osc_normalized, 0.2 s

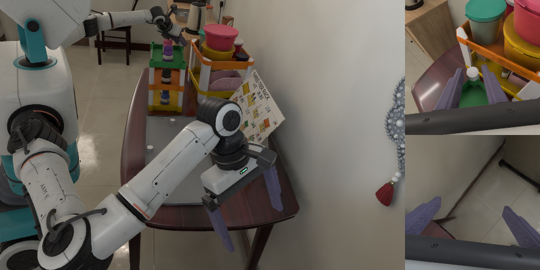R 427 -546 1110, 33 -26 -91, -94 -22 -27, 128. L 728 595 1058, 65 41 -64, 54 -84 1, 38. Base. Camera 94 -864 1626, 41 71 -58, 90 -42 12

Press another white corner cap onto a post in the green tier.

[0.000, 0.000, 0.000, 0.000, 0.000, 0.000, -1.00, -0.005, -0.014, 0.093, 0.000, 0.000, 0.000, 0.35, 0.000, 0.000, 0.000]
